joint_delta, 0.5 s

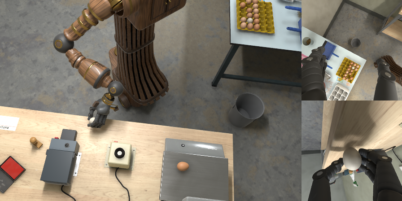R joints -26 51 115 -1 -94 37, 342 -599 924, 7 -74 -67, 95 -15 27, 34, tips 0 -26 144, 23 26 146, 0 26 147, -23 23 146. L joints 26 99 74 -78 94 -124, 454 697 1382, 43 -7 -90, -32 -95 -8, 126, tips 0 76 145, 23 -74 147, 0 -74 147, -23 -74 147. Torso joints 859. Camera 897 -723 2321, -31 29 -91, 59 80 6

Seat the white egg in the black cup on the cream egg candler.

R468631561613464589484t500507498i500494499m500494499r500497499 L488508500511491499500
